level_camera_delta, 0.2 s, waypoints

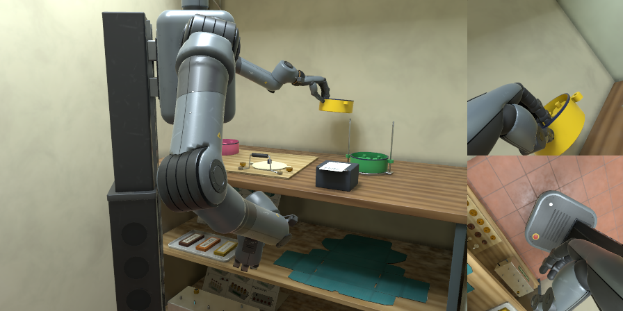R 47 493 1035, 1 36 93, -24 91 -34, 35, tips 17 21 124, 26 72 125, 6 73 124, -15 73 121. L 378 130 1700, 46 87 19, -79 50 -36, 0, tips 17 -38 122, 24 -55 125, 6 -53 125, -14 -61 120. Base. Camera 1244, 0 21 98, 100 1 0

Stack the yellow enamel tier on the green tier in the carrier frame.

R500500500500500500499t500500500i500500500m500500500r500500500 L519493475501488498500t504471486i498520490m500511494r500503499 B500500500
